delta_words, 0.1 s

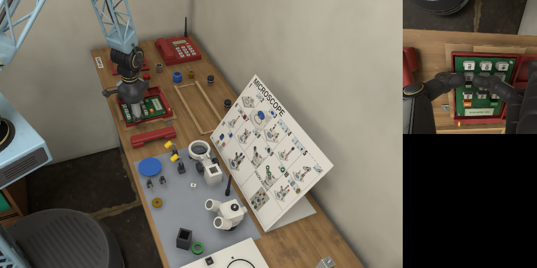R -218 896 949, -2 100 6, -39 -6 92, 11, tips 0 -20 158, 30 110 169, 0 15 160, -30 115 165. Base. Camera 933, 4 72 69, 100 -5 0

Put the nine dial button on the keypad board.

R up 8 near 1 tipaway 0 open 3t500499500i500503498m500502500r500502498 B500500500
